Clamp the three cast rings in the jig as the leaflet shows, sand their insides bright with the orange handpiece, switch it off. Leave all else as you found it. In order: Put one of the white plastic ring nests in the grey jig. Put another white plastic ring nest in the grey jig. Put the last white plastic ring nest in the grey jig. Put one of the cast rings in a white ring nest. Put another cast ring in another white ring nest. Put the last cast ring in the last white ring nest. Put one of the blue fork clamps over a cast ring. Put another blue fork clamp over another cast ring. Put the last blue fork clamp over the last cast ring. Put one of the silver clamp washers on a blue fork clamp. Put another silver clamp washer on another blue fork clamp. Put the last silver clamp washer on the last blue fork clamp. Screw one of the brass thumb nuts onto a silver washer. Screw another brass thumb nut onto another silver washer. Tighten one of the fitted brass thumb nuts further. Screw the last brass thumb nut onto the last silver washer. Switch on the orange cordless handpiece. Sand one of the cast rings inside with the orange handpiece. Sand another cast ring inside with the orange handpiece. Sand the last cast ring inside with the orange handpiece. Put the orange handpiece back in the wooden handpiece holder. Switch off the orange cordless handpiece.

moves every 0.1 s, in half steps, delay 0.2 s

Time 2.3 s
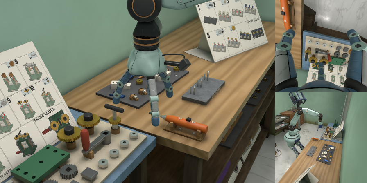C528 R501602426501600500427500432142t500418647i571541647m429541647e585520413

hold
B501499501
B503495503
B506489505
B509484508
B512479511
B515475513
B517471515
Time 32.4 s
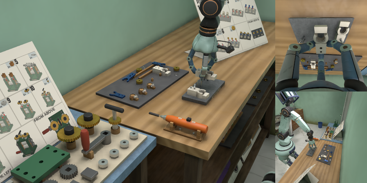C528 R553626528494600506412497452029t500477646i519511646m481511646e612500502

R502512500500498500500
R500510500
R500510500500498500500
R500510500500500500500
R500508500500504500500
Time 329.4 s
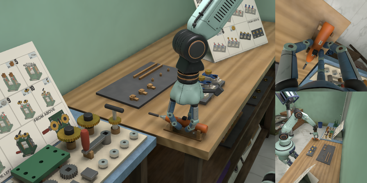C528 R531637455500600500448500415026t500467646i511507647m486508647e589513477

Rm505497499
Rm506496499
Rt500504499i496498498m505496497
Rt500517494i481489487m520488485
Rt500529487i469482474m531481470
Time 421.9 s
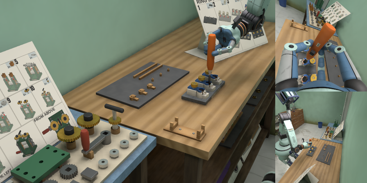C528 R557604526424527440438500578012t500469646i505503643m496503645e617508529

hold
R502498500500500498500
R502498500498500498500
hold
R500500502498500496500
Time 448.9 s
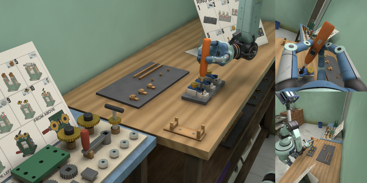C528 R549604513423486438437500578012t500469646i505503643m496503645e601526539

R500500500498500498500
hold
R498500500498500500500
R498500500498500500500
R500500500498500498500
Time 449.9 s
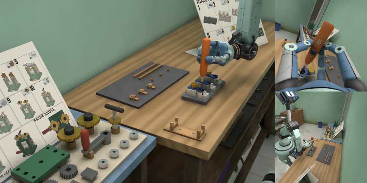C528 R549604513423486438437503578012t500469646i505503643m496503645e601527539

hold
R500500500498498498500
hold
R498498500498500498500
hold
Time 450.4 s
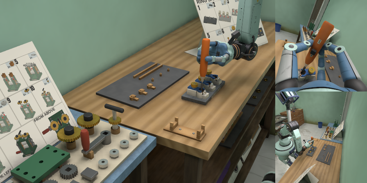C528 R549604513423486438437505577012t500469646i505503643m496503645e601526539

R500500500498500498500
R500500500498500498500
R500500500498500498500
R500500498498500498500
R500500498498500496500
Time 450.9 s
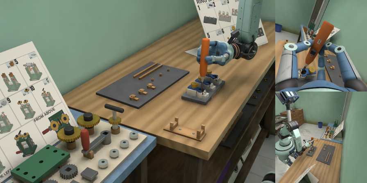C528 R549604513423487438437507577012t500470646i506503643m496503645e602526539

hold
R500500500500500498500
R500500500500500498500
R498498498498500496500
hold
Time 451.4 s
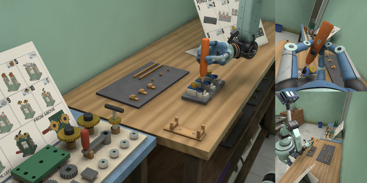C528 R549604513422489438437509577012t500470646i506503643m497503645e602525539

R500500498500500498500
R500500500500500496500
hold
R500500500498500498500
R500500498500500496500
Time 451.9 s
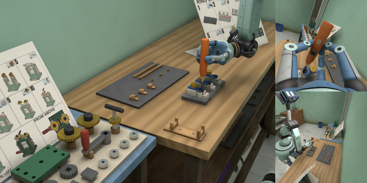C528 R548604513422491438437511577012t500470646i506503643m497503645e603524538

hold
R500498498500500496500
R500500500
R500500500500500496500
R500500500500500496500
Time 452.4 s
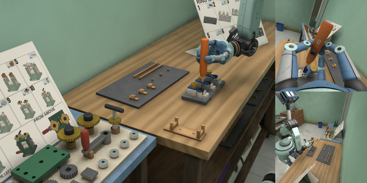C528 R548604513422494438438512577012t500470646i506503643m497504644e603523537

R500498498500500496500
R500498498500500496500
R500500500500498496500
R500500500
R500500500500500498500
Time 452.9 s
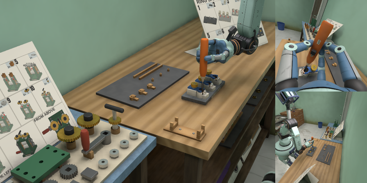C528 R548604513422497438438513577012t500470646i506503643m497504644e604521536

hold
hold
hold
R500498498498500498500
R500498498500500496500
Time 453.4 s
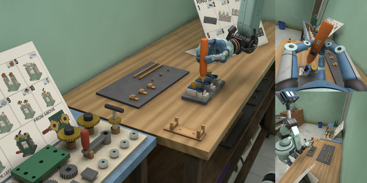C528 R548604513422498437438514577012t500470646i506503643m497504644e605520536

R500500498502500496500
R500500500502500496500
R500498500502500496500
R500498500501500494500
hold
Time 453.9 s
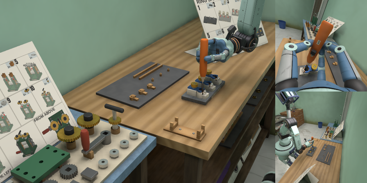C528 R548605513422501437438514577012t500470646i506503643m497504644e605519534

R500498498502500496500
R500498498502500496500
R500498498501500494500
R500500500501500494500
R500500500502498496500
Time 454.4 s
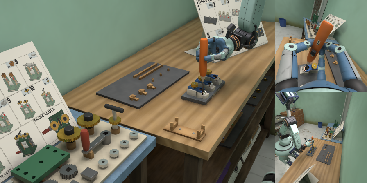C528 R548604513422505437438515577012t500470646i506503643m497504644e606517533

R500500500502498496500
R500498498504500496500
R500498498504500496500
R502498498502500496500
R500500500500500498500
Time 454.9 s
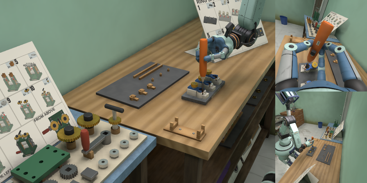C528 R548604513423510437438515577012t500470646i506503643m497504644e608514531

R500500500496500500500
R502500500494500503500
R502500500496500502500
R502500500496500502500
R500500500496500504500
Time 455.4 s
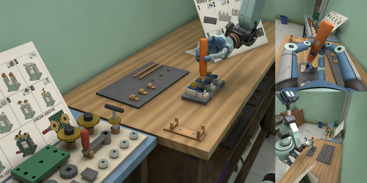C528 R548604513423510437438515577012t500470646i506503643m497504644e608515531

R500500500496502504500
R500500500494502503500
R502500500494500503500
R502500500496500502500
R502500500496500504500
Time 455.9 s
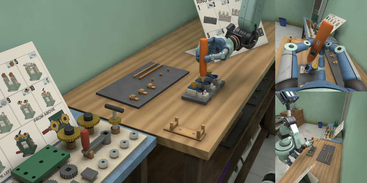C528 R548604513422505437438515577012t500470646i506503643m497504644e606517533

R500500500496500504500
R500500500496500502500
R500500498496500502500
R502500498496500504500
hold
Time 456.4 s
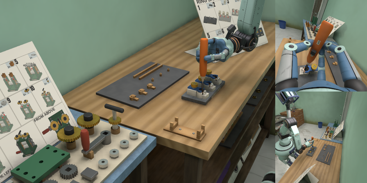C528 R548604513422501437438515577012t500470646i506503643m497504644e605519534

R500500500498500502500
R500500500498500504500
R500500500496502504500
R502500500496502504500
hold
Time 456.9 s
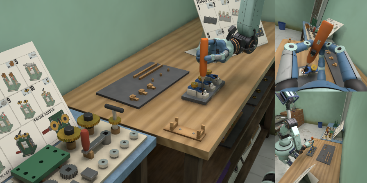C528 R548604513422497437437513577012t500470646i506503643m497504644e604521536

R500500498498500502500
R500500498498500504500
R500500500498500504500
R500500500
R500500498498500502500
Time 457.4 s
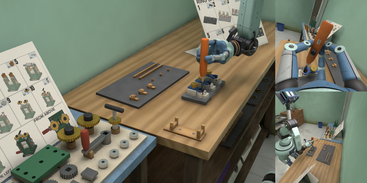C528 R548604513422493438437512577012t500470646i506503643m497504644e603523537

R500500498498500504500
R500500500498500504500
hold
R500498500498500502500
R500498498498500504500
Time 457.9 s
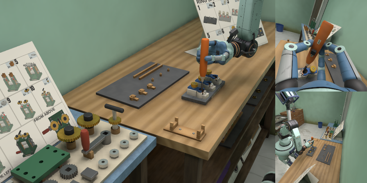C528 R548604513422491438437511577012t500470646i506503643m497503644e602524538

R500500498
hold
hold
hold
hold
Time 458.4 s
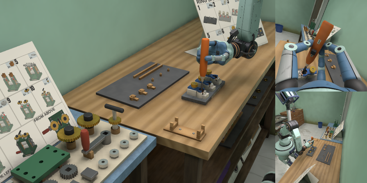C528 R549604513423489438437509577012t500470646i506503643m497503644e602525538

R500500500500500502500
hold
R500500500498502502500
R500500500498502504500
R500500498500500504500
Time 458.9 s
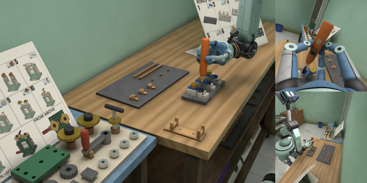C528 R549604513423489438437509577012t500470646i506503643m497503644e602525539

R500498498
R500498500500500502500
hold
R500500500500500502500
R500498498500500504500
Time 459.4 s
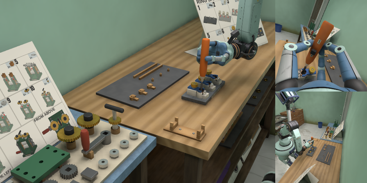C528 R549604513423487438437507577012t500470646i506503643m497503644e602526539

hold
hold
R500500500500500502500
hold
R500500498500502502500
